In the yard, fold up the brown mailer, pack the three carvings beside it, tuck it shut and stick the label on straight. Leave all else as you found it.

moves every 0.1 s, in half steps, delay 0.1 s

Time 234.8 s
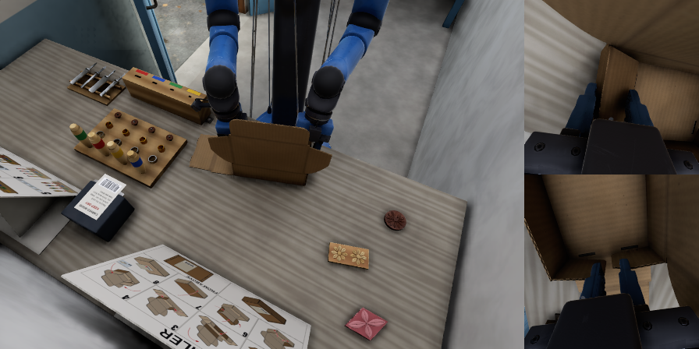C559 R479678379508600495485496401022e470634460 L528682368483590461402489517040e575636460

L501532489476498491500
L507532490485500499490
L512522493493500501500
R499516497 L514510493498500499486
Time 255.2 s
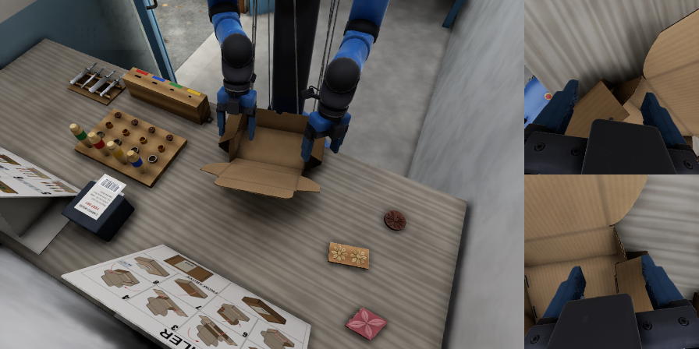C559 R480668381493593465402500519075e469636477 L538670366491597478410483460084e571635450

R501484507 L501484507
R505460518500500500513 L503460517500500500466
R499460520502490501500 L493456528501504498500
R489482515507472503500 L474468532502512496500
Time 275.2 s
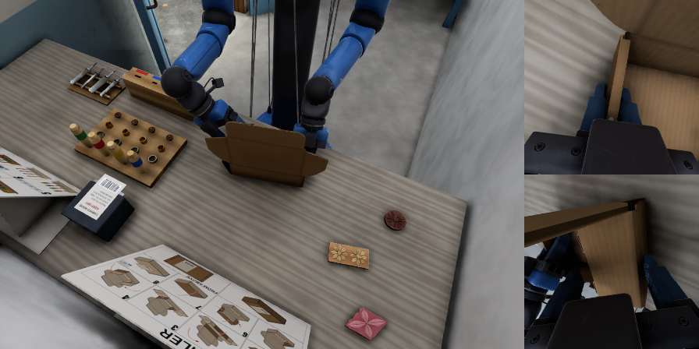C559 R481673380557581487421559518073e466635465 L529690365488582445402499520019e578636465

R499516497506500529500
R501514498509500533489
R504510497509500533500
R506506496506500529500
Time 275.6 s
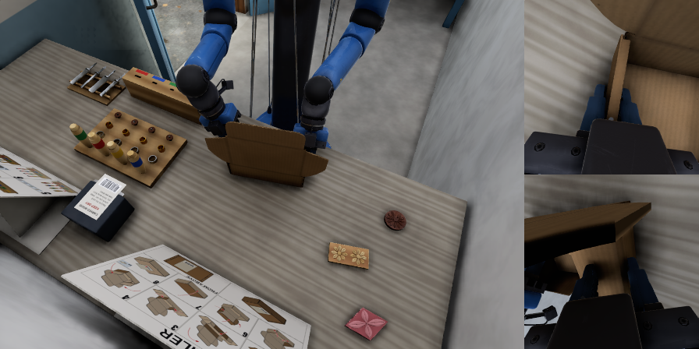C559 R481676380537592491410538520040e467635464 L529690365488582445402499520019e578636465

R504504495503500517500
R502502496502500505500
hold
hold
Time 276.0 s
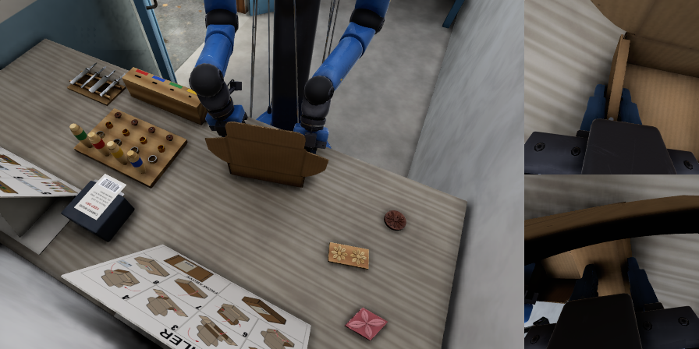C559 R482677380527596494406527521041e468635462 L529690365488582445402499520019e578636465

R499514488466508515500
R500524478436516531500
R501524485444512533500
R499524488465506532500
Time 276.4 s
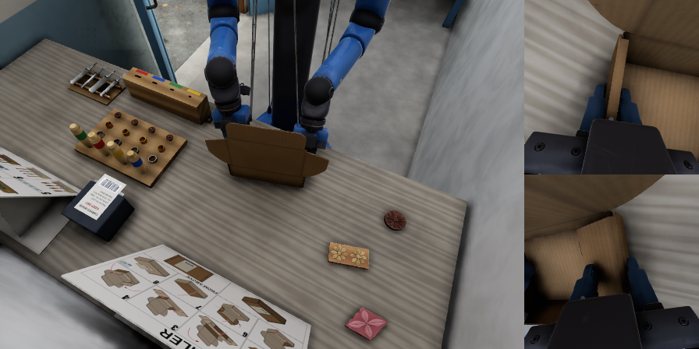C559 R482680378511593465404519521041e469636474 L529690364488582445402499520020e578636464

R499528488476502531500
R499530488477500529489
R497528492480500519500
R492528498485500508479
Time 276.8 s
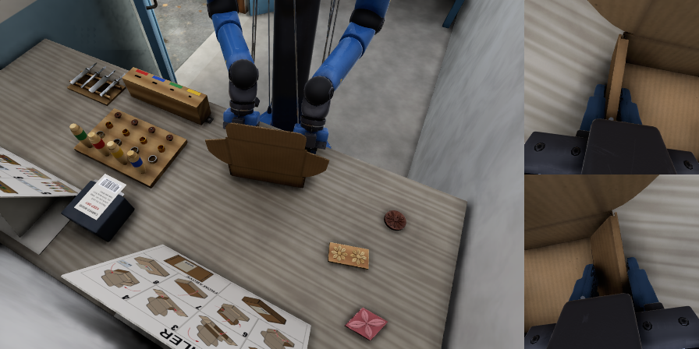C559 R481686375490585448402501521041e467636482 L529690364488582445402499520019e578636464

R485518499
R481504502498502499490
R487498500498502499490
R494500499500500500480
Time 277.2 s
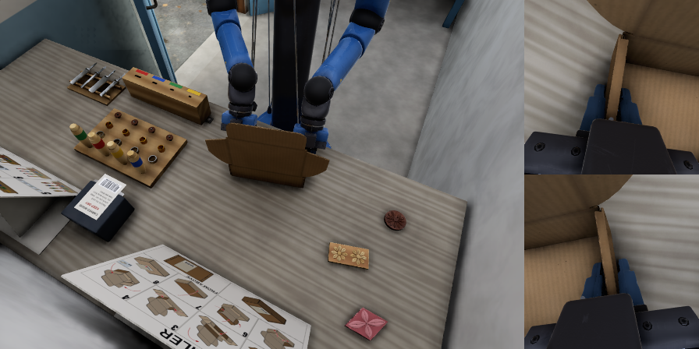C559 R478688376489582444402501521020e467635486 L529690364488582445402499520019e578636464

hold
hold
hold
hold
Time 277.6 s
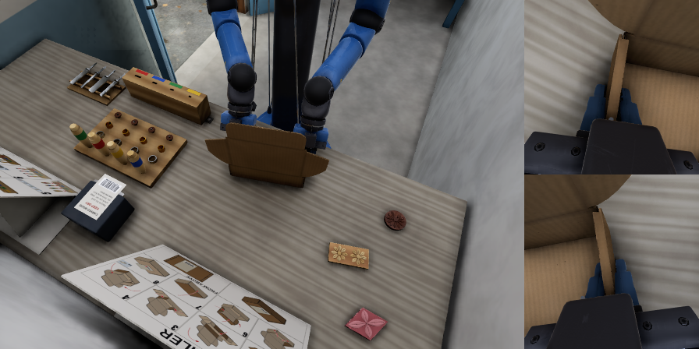C559 R478688376489582444402501521013e467635486 L529690364488582445402499520019e578636464

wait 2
R498506499
R496514498
R496522498
R496528498
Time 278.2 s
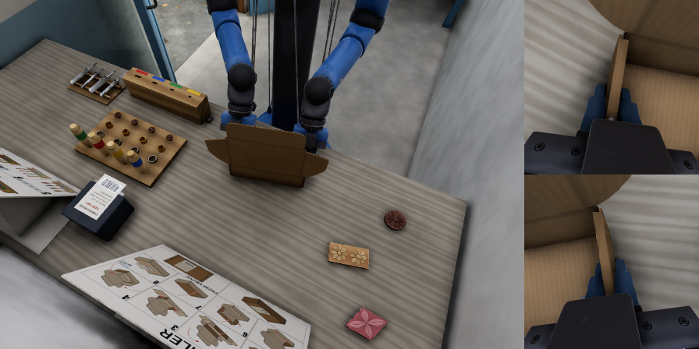C559 R478688376488582444402500521013e467635486 L529690364488582444402499520019e578635464

R496530498
hold
hold
hold
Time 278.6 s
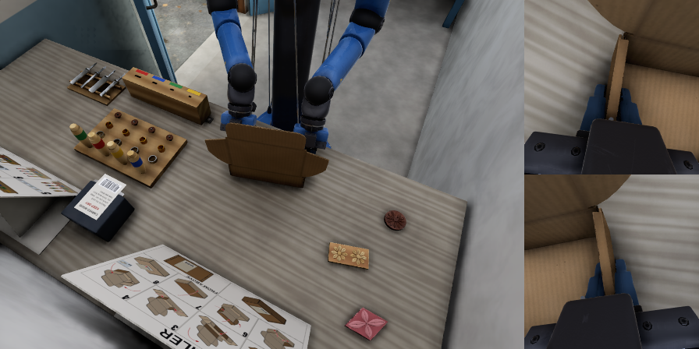C559 R478689376488581443402501521013e467635486 L529690364488582444402499520019e578635464

hold
R496528500503500499507
hold
R497530501
R497532501
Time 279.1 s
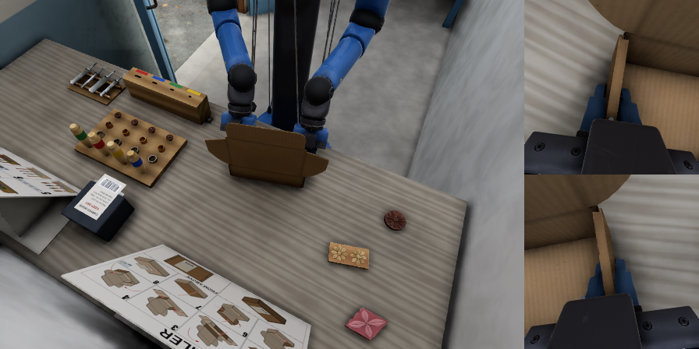C559 R478689376488581443402501521013e467635486 L529690364488582444402499520019e578636464

R497530501503500499507
R496524498497500501507
hold
hold
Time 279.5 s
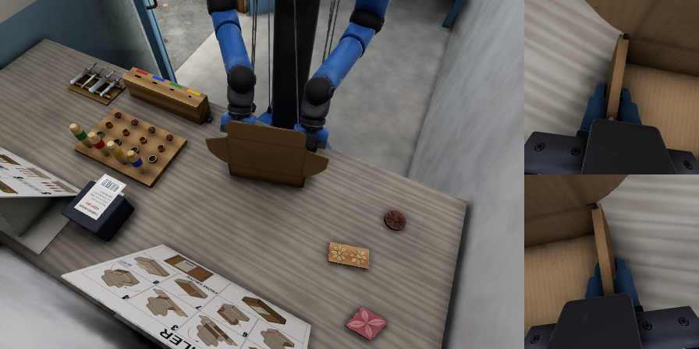C559 R478690376489582445402501521014e467635486 L529690364488582444402499520019e578636464

hold
hold
R499514497497502501514 L501510498497502501509
R502506496 L501506498
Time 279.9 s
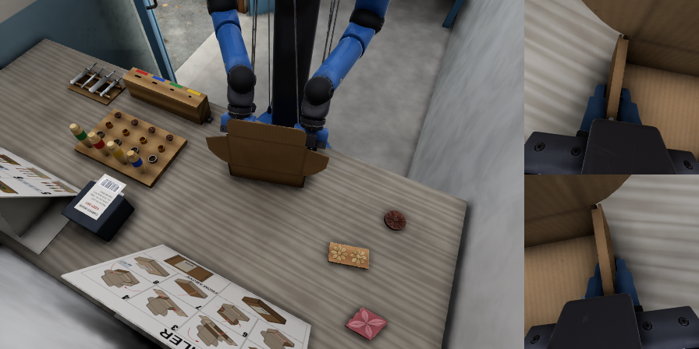C559 R478690376489583445402501521020e467635486 L529690364488582445402499520019e578636464

R502490496 L501492498
R502478496 L499478497
R501480498 L498480499
hold
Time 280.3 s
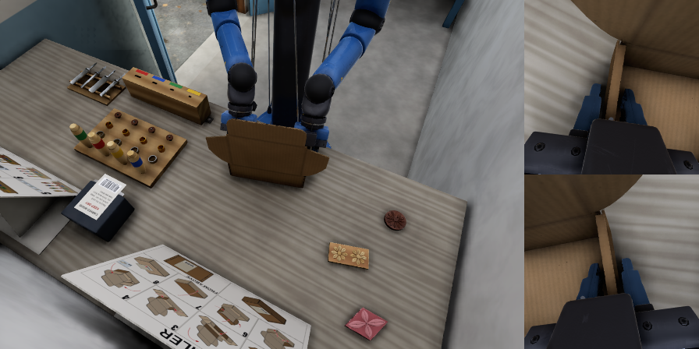C559 R478687375489582444402501521028e467635486 L529687364488582444402499520028e578636465

hold
L500500500
hold
hold
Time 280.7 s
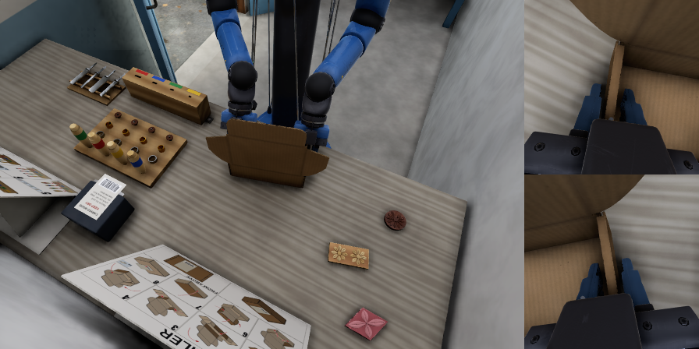C559 R478687376488582444402501521028e466635486 L529687364487582444402499521028e578636465

R501466498512498497500 L502466501511498496500
R502430501522496495500 L505430504523498493500
R501416503529498494500 L504416506530498492500
R501422507532500493500 L507422508533502491540
